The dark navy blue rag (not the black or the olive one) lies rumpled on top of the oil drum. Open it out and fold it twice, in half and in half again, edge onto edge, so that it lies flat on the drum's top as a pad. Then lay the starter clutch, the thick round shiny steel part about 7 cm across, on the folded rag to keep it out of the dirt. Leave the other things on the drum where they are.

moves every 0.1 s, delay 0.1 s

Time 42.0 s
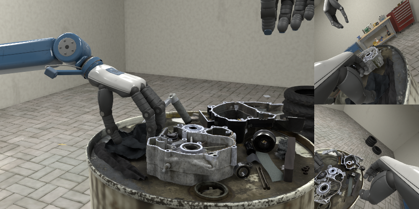C515 R556508423500600499546501589042t521535677i530599678m506598678r482599673l461603655e546431285 L486578462526596488413529539081t521485677i530382678m506382678r483381673l461378655e337538488

L499500499
hold
hold
hold
L499501499
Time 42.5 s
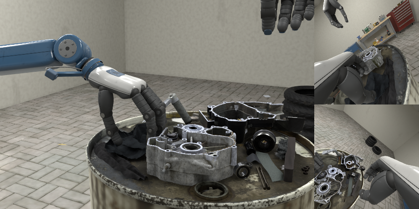C515 R556508423500600499546501589042t521535677i530599678m506598678r482599673l461603655e546431285 L487579462526596488413529539081t521485677i530382678m506382678r483381673l461378655e337538488

L499503500e502499501
L499504500
L498504500
L498505499
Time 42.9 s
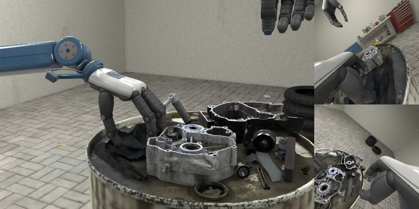C515 R556508423500600499546501589042t521535677i530599678m506598678r482599673l461603655e546431285 L487581462526596488413529539081t521485677i530382678m506382678r483381673l461378655e337538488

L498505499
L499499499
Lt501501500
hold
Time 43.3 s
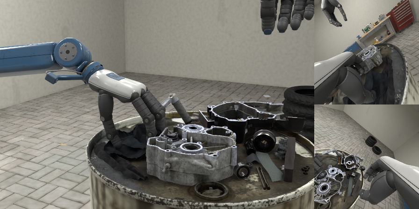C515 R556508423500600499546501589042t521535677i530599678m506598678r482599673l461603655e546431285 L487581462526596488413528540081t521485676i530382678m506382678r483381673l461378655e337538488

hold
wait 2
L497499501500500499500t500499500i500501500m500501500r500501500
L496500502t500495500i500505500m500504500r500504500l500504500
L496501502t500492500i500508500m500508500r500508500l500507500
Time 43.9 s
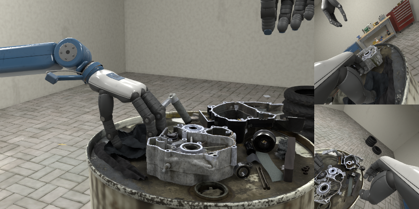C515 R556508423500600499546501589042t521535677i530599678m506598678r482599673l461603655e546431285 L486581462526596488413529540081t521485676i530382678m505382678r483382673l461378655e337538488

L496501501500500500500t500490500i500510500m500510500r500510500l500510500
L496501500500500501500t500489500i500510500m500511500r500511500l500510500
L496501500501500502500t500490500i500511500m500510500r500511500l500510500
L497500500501500502500t500491500i500511500m500510500r500511500l500510500
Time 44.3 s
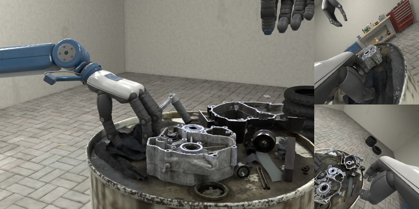C515 R556508423500600499546501589042t521535677i530599678m506598678r482599673l461603655e546431285 L485582463526596488413528540059t522474676i530394678m506393678r483393673l461390655e336538488

L497500501502500503500t500491500i500505500m500505500r500505500l500504500
L497501501502500504500t500498500i500505500m500505500r500505500l500504500
L497501500502500505500t500497500m500504500l500504500
L497501499503500506500t500499500i500501500m500501500r500504500l500506500
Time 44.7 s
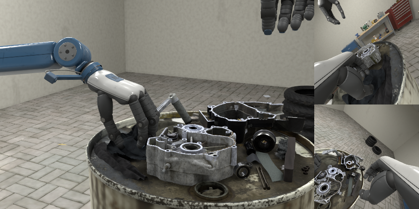C515 R556508423500600499546501589042t521535677i530599678m506598678r482599673l461603655e546431285 L484583463521597491411523540039t522464677i530403678m506403678r483403673l461398655e337537489

L498501499504500507500t500494499i500503499m500501500r500505500l500506500
L499501499504500508500t501489498i500506499m500502500l500505500
L498501500504500509500t501489498i500506499m500503499
L498501500504500509500t500492498i500505499m500503499r500502500l500502500
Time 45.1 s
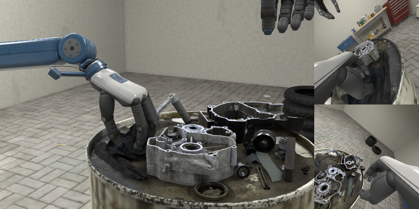C515 R556508423500600499546501589042t521535677i530599678m506598678r482599673l461603655e546431285 L483584463512599495410513541029t522458676i530408677m506406678r483409673l461406655e342533491

L498500500504500508500t500498500m500503500r500503500l500503500
L498501499503500507500t499502501i500500501m500501500
L499500500502500505500t499504502r500502500
Lm500501500r500502500l500502500
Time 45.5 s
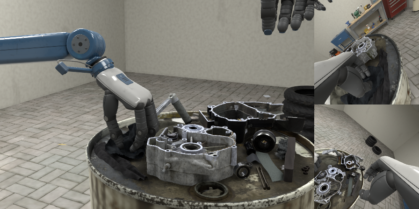C515 R556508423500600499546501589042t521535677i530599678m506598678r482599673l461603655e546431285 L482585464500600500409500541020t522452675i530412677m506409677r483412673l461409655e348529492

L499501500501500501500t500502501r500503500l500502500
Lt500501500l500503500
L498501500
Lt500501500r500501500
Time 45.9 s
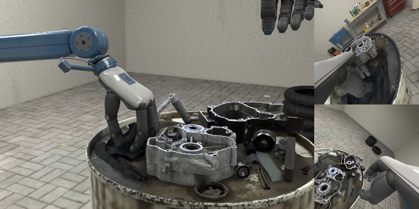C515 R556508423500600499546501589042t521535677i530599678m506598678r482599673l461603655e546431285 L482585464497600501409497541022t522455676i530413677m506410677r483415673l460412655e350528492

Lt500502501m500500501r499500500l500499500
L498500500t500508501i500491501m500493501r499491500l500491501
L498499500500500499500t500517501i500481501m500484501r500483500l500480501
L499498500t500521500i500477501m500482500r501478500l500481500
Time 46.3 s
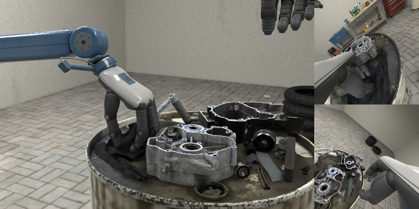C515 R556508423500600499546501589042t521535677i530599678m506598678r482599673l461603655e546431285 L482584464497600501409497541032t521461677i530409678m506406678r482410673l460407656e350528493

L499496500499500498500i500481500m500483500r501486500l501485499
L498494500499500498500i500487499r500489500l501490499
L498491501499500497500i500495500m500497500
L498485502498500496500i500501500
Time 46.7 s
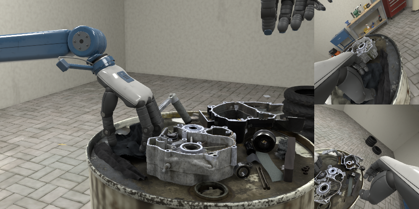C515 R556508423500600499546501589042t521535677i530599678m506598678r482599673l461603655e546431285 L482583464500600500409500541072t521479677i530385678m506386678r483390673l461386656e348528493

L498481503498499495500i500503500
L498479504498499495500i500503500
L498479505498499495500
L497480509497498494500
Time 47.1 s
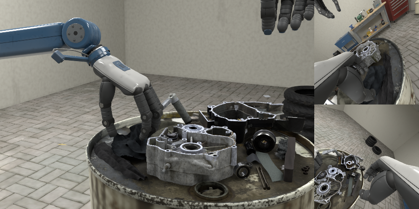C515 R556508423500600499546501589042t521535677i530599678m506598678r482599673l461603655e546431285 L482575465507600498409507540071t521479677i530388678m506387678r482388673l461385655e344528493

L496483513497496493500e484499502
L494486520497494492500
L494487522497493491500
L493489523497492491500
